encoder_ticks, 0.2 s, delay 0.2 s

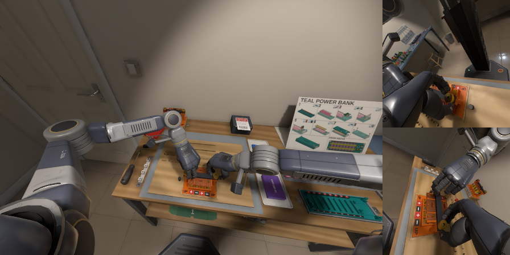R joints 47 98 -111 121 69 -33 26, 378 -62 946, 0 0 -100, 52 85 0, 23, tips 14 28 124, 24 67 125, 6 64 125, -10 43 56, -22 42 51. L joints 34 82 -95 89 119 -80 -86, 376 64 946, 0 0 -100, 73 69 0, 29, tips 15 -25 124, 24 -69 125, 6 -69 125, -10 -41 66, -21 -39 60. Torso joints 598. Base. Camera 116 10 1463, 72 9 -69, 13 -99 0
2584,3159,782,3423,2838,1676,2338,23,14,28,124,24,67,125,6,64,125,-10,43,56,-22,42,51,2432,2985,964,3066,3404,1142,1073,29,15,-25,124,24,-69,125,6,-69,125,-10,-41,66,-21,-39,60,598,0,0,2048

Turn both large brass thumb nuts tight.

2599,3182,833,3434,2908,1647,2301,28,15,25,124,24,68,126,7,68,125,-10,41,62,-21,39,54,2434,3007,989,3073,3423,1122,1091,29,14,-25,124,24,-69,125,6,-69,125,-10,-41,65,-21,-39,59,598,0,0,2048
